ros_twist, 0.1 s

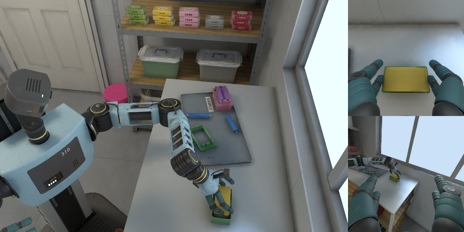R 413 -228 325, 51 86 -7, 84 -49 22, 112, tips 19 -66 131, 19 66 131, -19 66 131, -19 -66 131. L 628 298 87, 56 33 -76, 51 -86 -1, 92, tips 19 54 132, 19 -54 131, -19 -55 131, -19 54 131. Base. Camera 833 -207 987, -46 54 -70, 77 64 -1

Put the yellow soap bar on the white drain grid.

right_twist: {linear: {x: 0.000, y: 0.000, z: 0.000}, angular: {x: 0.00, y: 0.00, z: 0.00}}
right_gripper: {position: 0.112}
right_thumb: {thumb_x: 0.000, thumb_y: 0.000, thumb_z: 0.000}
right_index: {index_x: 0.000, index_y: 0.000, index_z: 0.000}
right_middle: {middle_x: 0.000, middle_y: 0.000, middle_z: 0.000}
right_ring: {ring_x: 0.000, ring_y: 0.000, ring_z: 0.000}
left_twist: {linear: {x: 0.001, y: 0.004, z: -0.029}, angular: {x: 0.00, y: 0.00, z: 0.00}}
left_gripper: {position: 0.093}
left_thumb: {thumb_x: 0.000, thumb_y: 0.000, thumb_z: 0.000}
left_index: {index_x: 0.000, index_y: 0.000, index_z: 0.000}
left_middle: {middle_x: 0.000, middle_y: 0.000, middle_z: 0.000}
left_ring: {ring_x: 0.000, ring_y: 0.000, ring_z: 0.000}
cmd_vel: {linear: {x: 0.000, y: 0.000}, angular: {z: 0.00}}
